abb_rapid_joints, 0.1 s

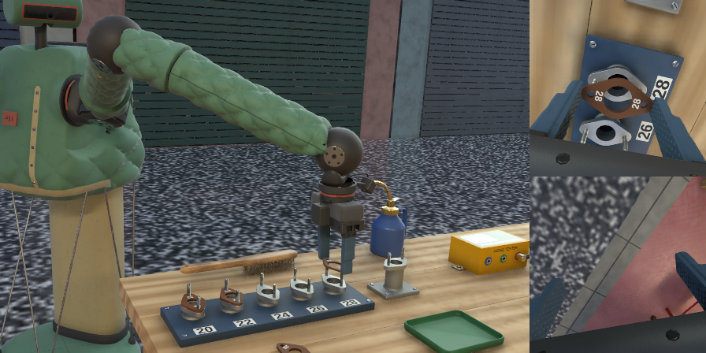R joints 94 19 -64 117 106 -112 102, 537 75 332, 0 0 -100, 0 100 0, 110. L joints 114 32 110 71 -125 -66 -137, 490 1041 77, -4 3 -100, 71 71 -1, 69. Torso joints 565. Camera 1469 1233 454, -92 -32 -22, -34 94 4
T_ROB_R: MoveAbsJ [94.2,19.0,-64.1,117.2,106.4,-112.0,102.3], vmax, fine, tool0;
T_ROB_R: g_MoveTo 110.0;
T_ROB_L: MoveAbsJ [114.5,32.1,110.4,70.8,-124.7,-65.9,-136.7], vmax, fine, tool0;
T_ROB_L: g_MoveTo 68.5;
Set_torso [565.1];

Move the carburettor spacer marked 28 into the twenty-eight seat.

T_ROB_R: MoveAbsJ [94.2,18.9,-64.1,117.2,106.4,-112.0,102.3], vmax, fine, tool0;
T_ROB_L: MoveAbsJ [113.3,31.1,109.9,71.4,-124.8,-64.5,-136.2], vmax, fine, tool0;
T_ROB_L: g_MoveTo 58.0;
